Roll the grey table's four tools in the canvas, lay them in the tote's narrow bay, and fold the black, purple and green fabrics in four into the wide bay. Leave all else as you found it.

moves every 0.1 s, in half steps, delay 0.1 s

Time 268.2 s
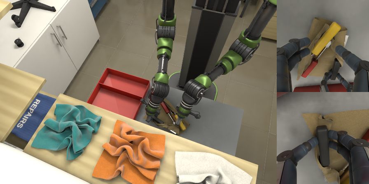C561 R501786369500600500559500581016t500483644i512517646m488517646e523713467 L541771360500600499444499417049t500533646i512468646m488468647e617713431

hold
L499504504
L497508508
L495516509
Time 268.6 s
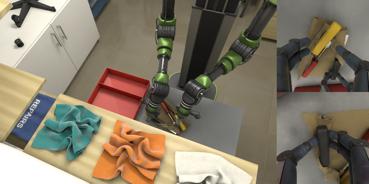C561 R502786369500600500559500581016t500483644i512517646m488517646e523713467 L541772360500600500444500417049t500533646i512468646m488468647e617713431

L494522511
L495526509
L497526508
L499528504
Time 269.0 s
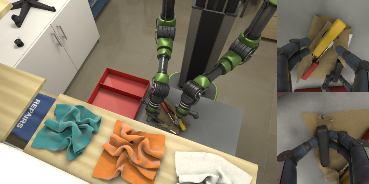C561 R502786369500600500559500581016t500483644i512517646m488517646e523713467 L540776361500600500444500417049t500533646i512468646m488468647e617713431

L502528502
L500522502
L500516500
hold
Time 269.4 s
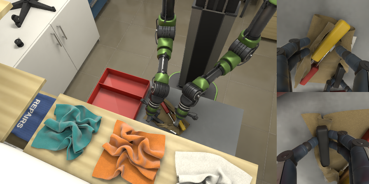C561 R502786369500600500559500581016t500483644i512517646m488517646e523713467 L540780362500600500444500417049t500533646i512468646m488468647e616713431

L502504502
L502500502
hold
hold
hold
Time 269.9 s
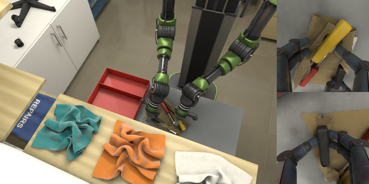C561 R502786369500600500559500581016t500483644i512517646m488517646e523713467 L540781362500600500444500417049t500533646i512468646m488468647e616713430

hold
hold
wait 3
Lt500495500i500504501m500505500
hold
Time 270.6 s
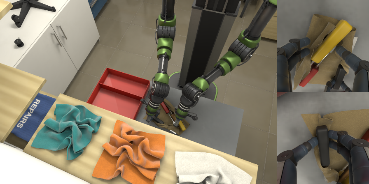C561 R502786369500600500559500581016t500483644i512517646m488517646e523713467 L540781362500600500444500417049t500533646i512468646m488468647e616713430

Lt500495500i500505500m500505500
Lt500495500i500505500m500505500
Lt500495500i500506500m500505500
Lt500495500i500505500m500505500
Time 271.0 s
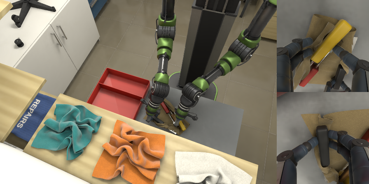C561 R502786369500600500559500581016t500483644i512517646m488517646e523713467 L540781362500600500444500417037t500527646i512473647m488474647e616713430

Lt500494500i500505500m500505500
Lt500494500i500506500m500505500
Lt500499500i500505500m500505500
Li500505500m500506500
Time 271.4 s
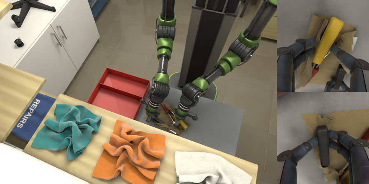C561 R502786369500600500559500581016t500483644i512517646m488517646e523713467 L540781362500600500444500417026t500521646i512480647m488478647e616713430

Li500506500m500506500
Li500505500m500506500
Li500506500m500507500
Li500506500m500507499
